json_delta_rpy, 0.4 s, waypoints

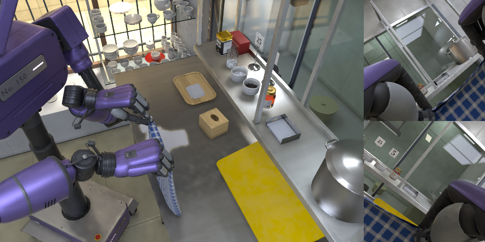R 818 -35 469, 42 35 -83, 61 57 55, 0, tips 27 67 219, 29 93 221, 11 79 110, -17 75 98, -38 73 89. L 622 158 471, 59 29 -75, -68 -31 -66, 0, tips 27 -65 218, 29 -91 220, 11 -79 109, -18 -75 98, -38 -73 89. Camera 1171 -641 1476, -29 62 -73, 91 42 -1

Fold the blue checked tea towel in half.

{"right": {"position": {"x": 5.5, "y": 4.7, "z": -12.5}, "thumb": {"thumb_x": 1.3, "thumb_y": 16.1, "thumb_z": -4.7}, "index": {"index_x": 2.4, "index_y": -15.8, "index_z": -4.7}, "middle": {"middle_x": 0.3, "middle_y": -0.3, "middle_z": 0.2}, "ring": {"ring_x": -0.3, "ring_y": 0.5, "ring_z": -0.6}, "little": {"little_x": 0.7, "little_y": -0.8, "little_z": 0.8}}, "left": {"position": {"x": 4.8, "y": 4.6, "z": -11.7}, "thumb": {"thumb_x": 0.6, "thumb_y": -14.8, "thumb_z": -4.5}, "index": {"index_x": 2.8, "index_y": 13.9, "index_z": -4.4}, "middle": {"middle_x": 0.0, "middle_y": -0.5, "middle_z": 0.0}, "ring": {"ring_x": -0.4, "ring_y": -0.1, "ring_z": -0.6}, "little": {"little_x": 0.9, "little_y": 0.0, "little_z": 0.1}}}
